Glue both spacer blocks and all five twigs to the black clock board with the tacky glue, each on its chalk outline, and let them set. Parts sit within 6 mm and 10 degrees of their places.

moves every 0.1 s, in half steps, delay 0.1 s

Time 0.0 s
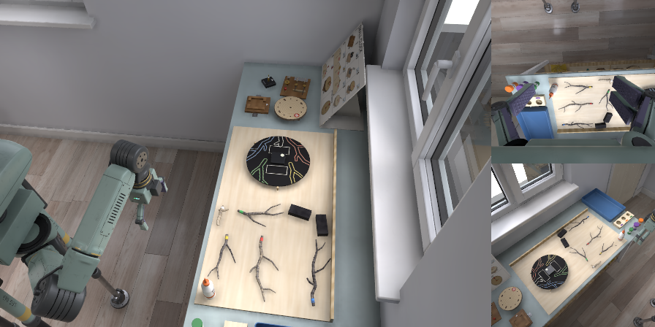C551 R420745410500600500521500598120e380722337

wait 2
B500503499
B501506498
B502509497
B502512497
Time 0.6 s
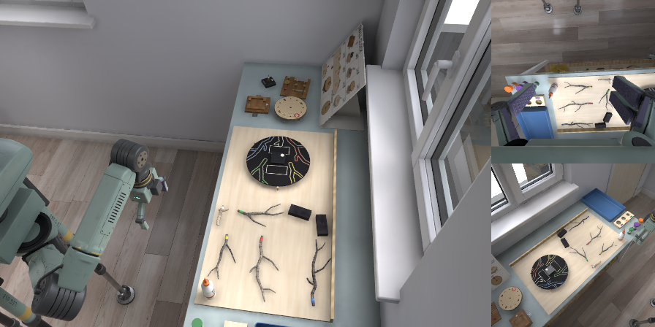C551 R420745411500600500521500598120e381722339

B503515496
B503517495
B503519494
B504522494
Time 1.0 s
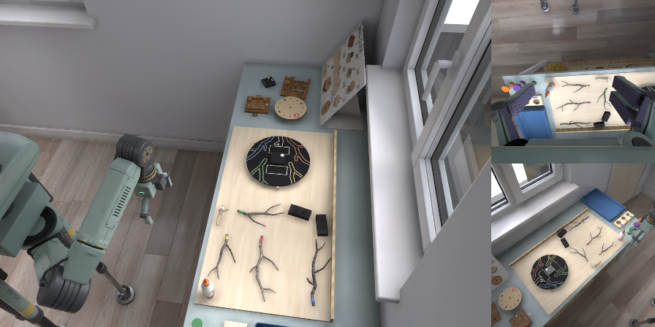C551 R423745415500600500522500597120e382722342

B505525493
B505528492
B505530491
B506532491
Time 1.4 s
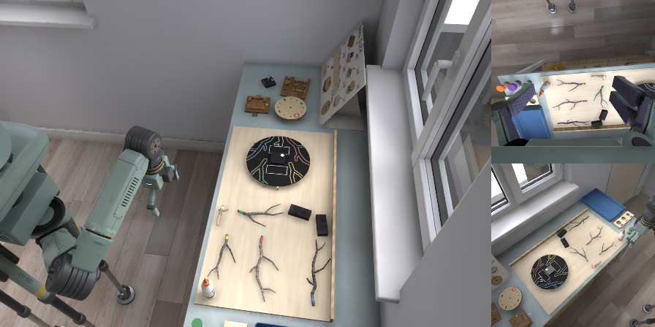C551 R427746422500600500524500597120e385722350

B506534490
B506536489
B507537489
B507539489
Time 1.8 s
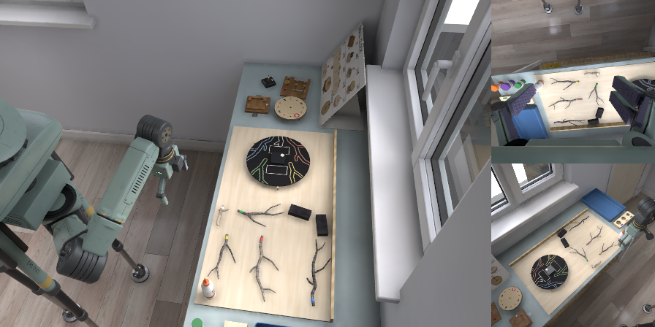C551 R434745433500600500528500596120e390722363

B507540489
B508542488
B508543487
B508545487
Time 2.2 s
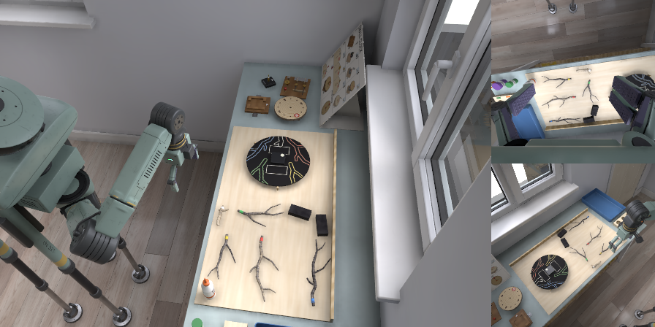C551 R442745443500600500531500595120e395722376

B508546487
B509546487
B509546486
B509546486
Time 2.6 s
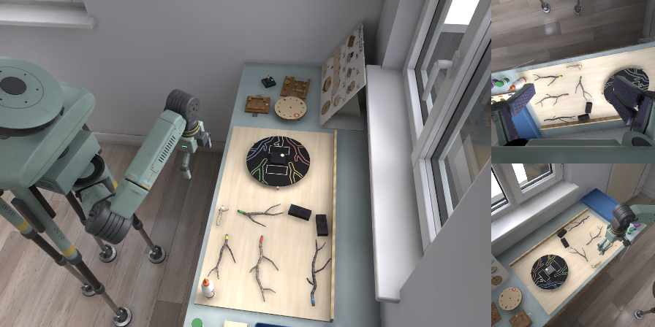C551 R450745454500600500534500594120e400722386

B509547486
B508547486
B508547486
B508547487
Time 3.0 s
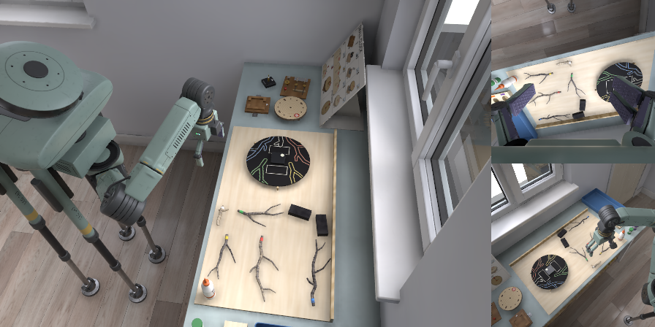C551 R460745467500600500539500592120e408722403

B509546487
B509544487
B508543487
B507542488
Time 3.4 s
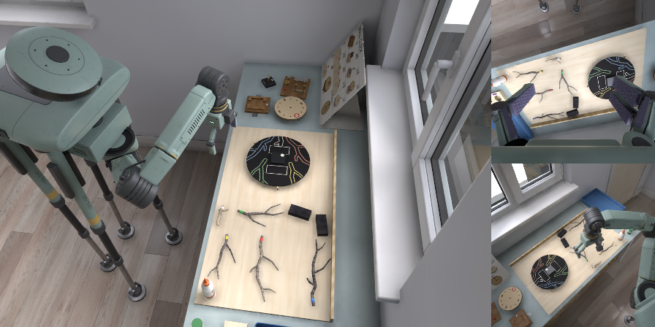C551 R469745476500600500542500591120e414722413

B507541488
B507539488
B507539488
B507536490
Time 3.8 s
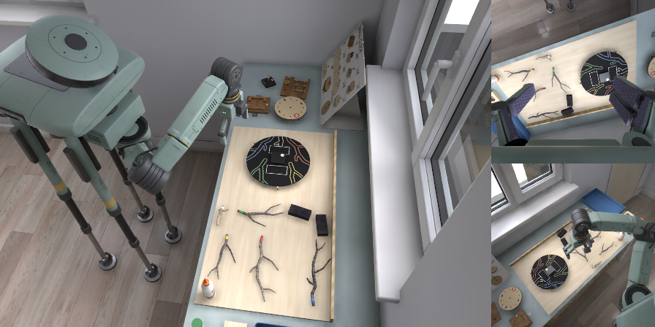C551 R479745487500600500545500589120e423722427

B507534491
B506532491
B505531491
B505528492
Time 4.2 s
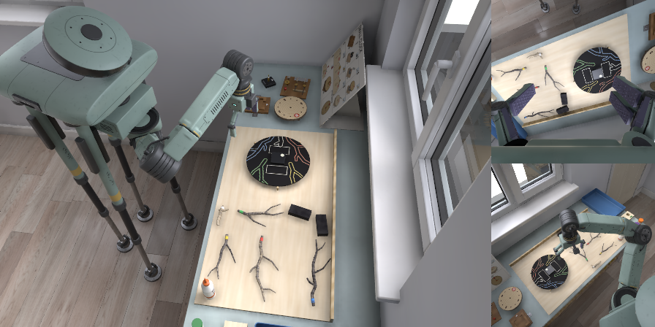C551 R486745493500600500548500588120e428722434

B505525492
B504523493
B503521494
B503518495
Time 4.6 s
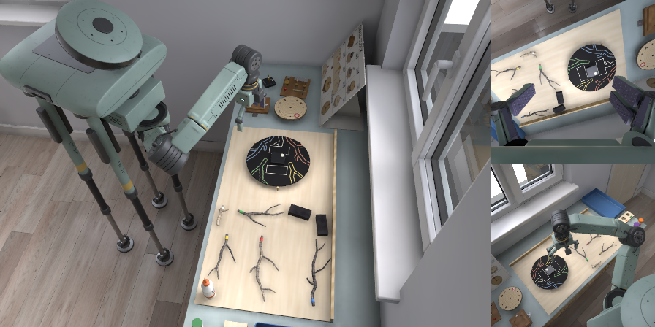C551 R492746498500600500549500587120e432722441

B503515495
B502512496
B502509497
B501507499
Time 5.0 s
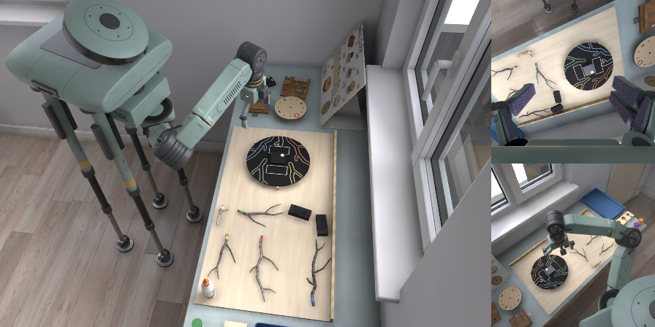C551 R496746501500600500551500586120e435722445

hold
hold
hold
hold
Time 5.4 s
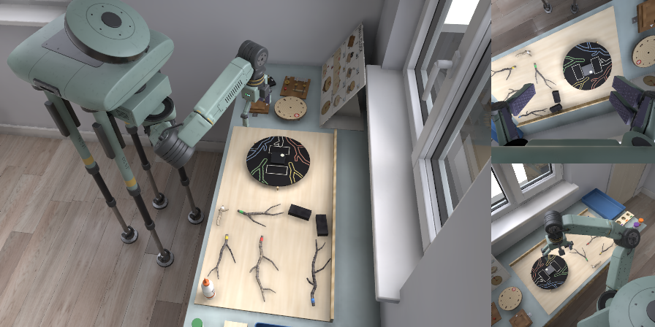C551 R496745502500600500551500586120e436722446

hold
hold
hold
R487512477496504499460
R471526450494506498460
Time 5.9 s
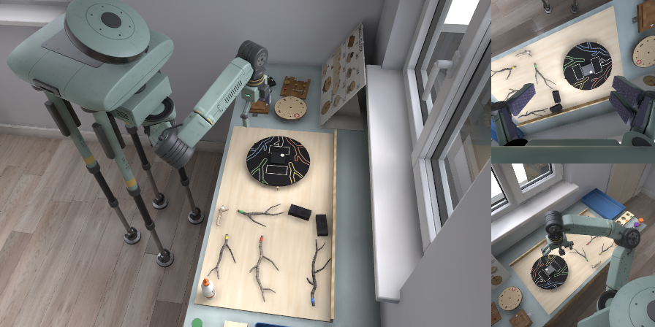C551 R496746502500600500551500586120e436722446

R455538421491512495460
R449546402485516495460
R446552391479522493460e401534462
R451552390475526492500e400528472
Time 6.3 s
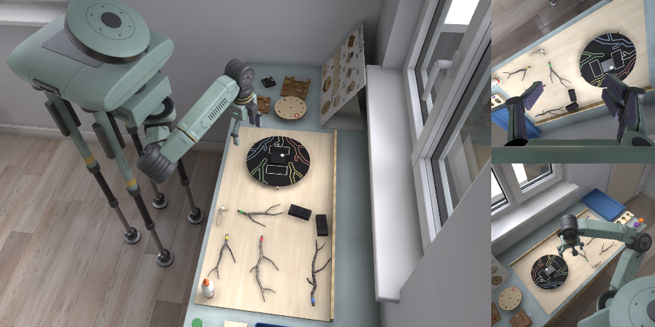C551 R485756481504599489561506579091e418730436

R454552387470530488500e392514488
R458552388468532489500e388494506
R461554385464536488500e398492514
R466550389463538485500
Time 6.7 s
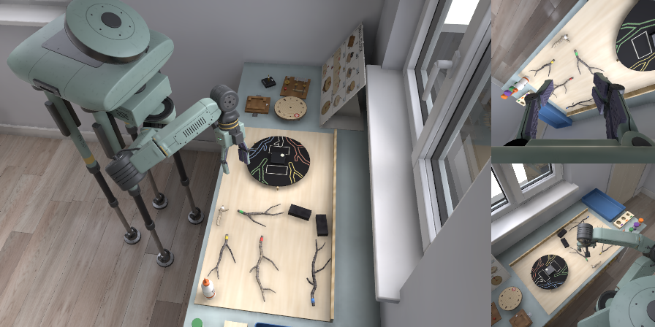C551 R477766460507595469576515563068e400732435

R468550390463540485500
R470548390461540485500
R474544398461540485500e468514500
R475544401461540485500e486516497
